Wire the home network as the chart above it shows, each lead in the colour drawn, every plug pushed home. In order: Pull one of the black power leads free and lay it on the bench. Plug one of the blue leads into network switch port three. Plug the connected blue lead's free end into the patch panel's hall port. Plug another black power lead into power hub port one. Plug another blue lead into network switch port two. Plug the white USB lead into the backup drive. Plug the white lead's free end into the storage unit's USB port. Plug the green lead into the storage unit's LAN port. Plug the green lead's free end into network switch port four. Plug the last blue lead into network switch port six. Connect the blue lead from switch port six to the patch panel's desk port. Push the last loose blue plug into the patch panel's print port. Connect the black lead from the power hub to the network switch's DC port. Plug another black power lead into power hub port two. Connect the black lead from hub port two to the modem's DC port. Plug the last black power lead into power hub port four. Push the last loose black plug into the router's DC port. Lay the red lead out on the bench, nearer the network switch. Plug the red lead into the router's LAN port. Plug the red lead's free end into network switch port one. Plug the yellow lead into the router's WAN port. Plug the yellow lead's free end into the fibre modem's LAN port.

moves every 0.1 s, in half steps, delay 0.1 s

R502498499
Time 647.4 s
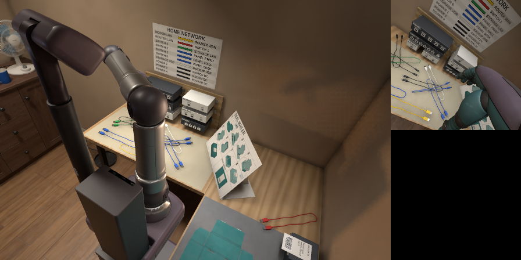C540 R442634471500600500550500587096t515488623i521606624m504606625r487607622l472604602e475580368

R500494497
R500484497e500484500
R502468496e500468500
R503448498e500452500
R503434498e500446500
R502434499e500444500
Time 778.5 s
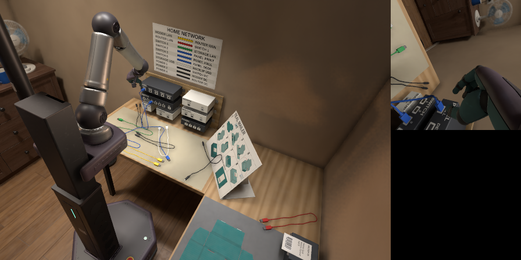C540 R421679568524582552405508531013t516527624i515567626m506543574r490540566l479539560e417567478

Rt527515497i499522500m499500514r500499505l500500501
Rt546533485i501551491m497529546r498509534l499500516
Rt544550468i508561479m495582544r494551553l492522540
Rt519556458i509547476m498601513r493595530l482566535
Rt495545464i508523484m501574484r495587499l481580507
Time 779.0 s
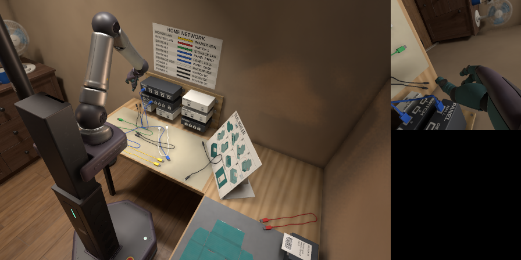C540 R421679568524582552405508531032t570578595i521631608m502619625r485591622l471564602e417567478

Rt488525479i505509492m502529483l486556486
Rt492508494i503502498m501505495l496520486
Rt497497506i502494506m501480512r500493505l499502498
Rt493489514i503486512m501425513r503446517l503479513
Rt485483516i502475517m501399475r506406490l514435509
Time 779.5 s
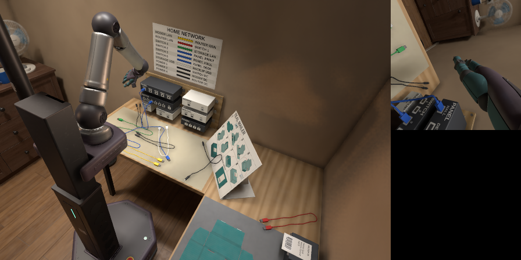C540 R421679568524582552405508531012t556597583i527633608m505616624r484619616l459614594e417567478

Rt478482513i502480513m501424441r506417449l519421474
Rt483488506r503458443l513447452
Rt490494501i500494503r501493468l507485461
Rt497498499m500500494l503500486
Rt499498500r500501495l501501495
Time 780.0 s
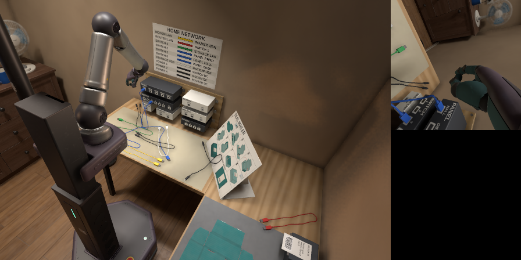C540 R421679568524582552405508531000t533580594i529611621m505540565r490536563l478537557e417567478

R504508488498500501500i500499500m500501499r500501496
R509526472497502502500t500498500r500501497
R516554450489504505500t500499500
R524578430481506511500
R528596417471508515500
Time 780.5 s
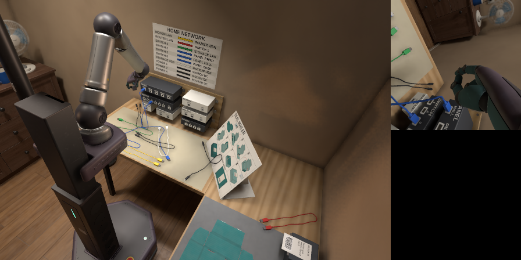C540 R423686562523585547406507532000t533578594i529610621m505541564r490538559l478538555e419569480

R533604411468510517500
R533608407465510520500
R534608406465512520500
R532608405465510520500
R534608406465512520500
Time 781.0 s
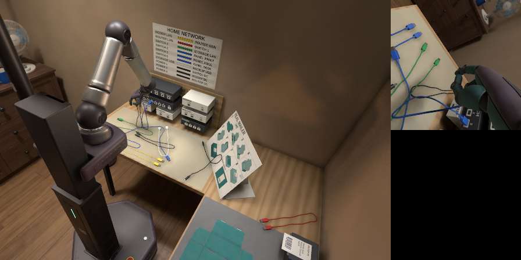C540 R429708543514596524408503538000t533578594i529610621m505541564r490538559l478538555e427578489

R531610408466510521500
R531614411468512520500
R525614424471510518500
R517610447479506512500
R511594470488504508500e542586532
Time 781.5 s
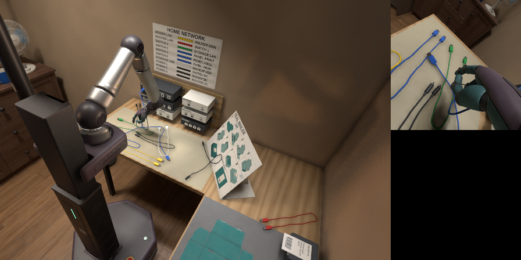C540 R434731525502600502410500544000t533578594i529610621m505541564r490538559l478538555e437596499

R504574488495502503500e532568522
R501558494
R501548497
R499538498
hold
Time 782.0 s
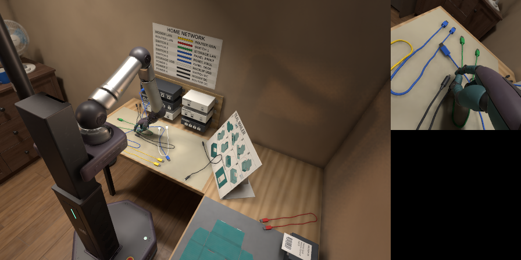C540 R434744524500600500411500545000t533578594i529610621m505541564r490538559l478538555e442608503

R504508495
R514502488
R522500482
R527498479
R528498478
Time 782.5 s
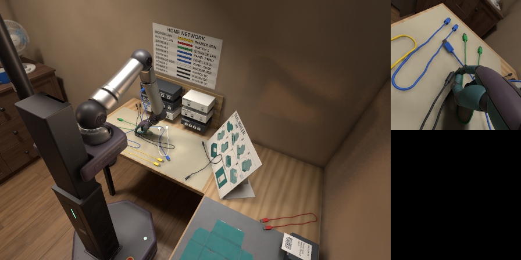C540 R437746522500600500411500545000t533578594i529610621m505541564r490538559l478538555e444609502

R528498478
R521500478
R507500475
R493498473
R484498470
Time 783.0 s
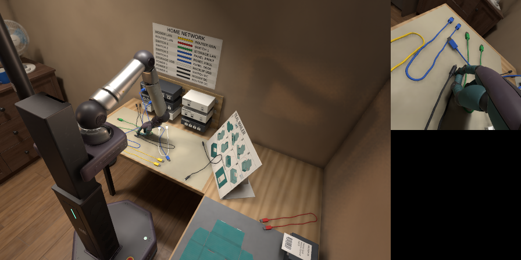C540 R440746518500600500411500545000t533578594i529610621m505541564r490538559l478538555e447609501

R486496476
R495492489
R501474502
R503448505
R501440502
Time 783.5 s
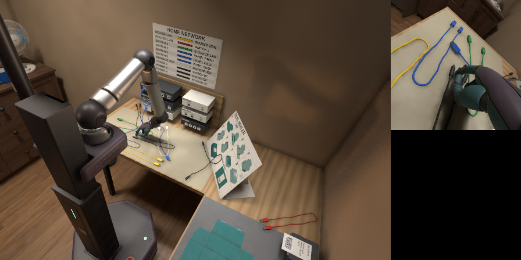C540 R439742516500600500411500545000t533578594i529610621m505541564r490538559l478538555e446605500

R499456498
hold
hold
R502498499
hold
hold
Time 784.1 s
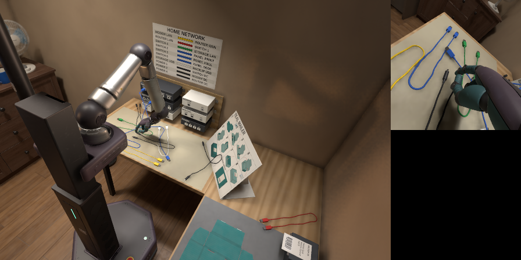C540 R439737516500600500411500545000t533578594i529610621m505541564r490538559l478538555e444601498

Rt500494508i498499500
Rt497473524i493498502m500500503r500500501
Rt490436531i490497502m501502507r500501503l501500502
Rt486425521i490496502m501501507l501501503
Rt485439505i493497501m501501505r500502505l501500502
Rt490466496m500502504l501500502
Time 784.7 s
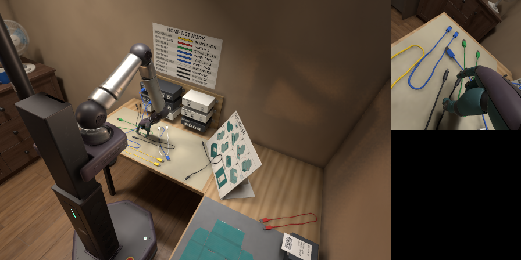C540 R439737516500600500411500545049t522510627i517607623m506542571r490539562l479538557e444601498

Rr500501503
hold
R498498497498502501500t500506501i500495502l500501502
R493496497497514502500t500511502i500489502
R488492496493528505500t500515500i500489501l500501501
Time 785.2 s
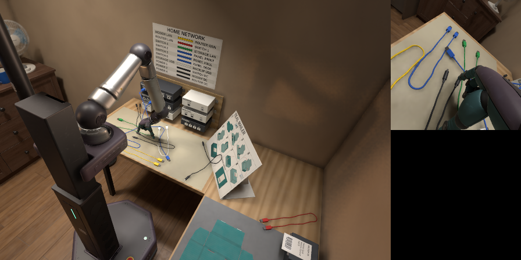C540 R439737516500600500411500545066t515492624i515603625m506544574r490540565l479538559e444601498

R488490496492540506500t500512496i500488496
R488490496490546507500t500510492i500489491
R489492495491548508500t501511484i501487483e516488484
R489492495491548508500t501509486i501489486e517490483
R489492495492548510500t501511490i501490492
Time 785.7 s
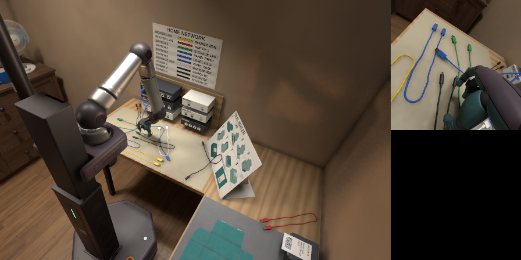C540 R436735515495600494427500568033t516513613i516579612m506544574r490540566l479539560e445598496

R489492495492548510500t501511496i501490498
R489494495492548510500t501511499i501490500
R489494495492548510500t501508500i501495500
R488496496495548511500t500501501i500499500
R487498495495548511500t500498499i501496498m500500499r500501499l500500499
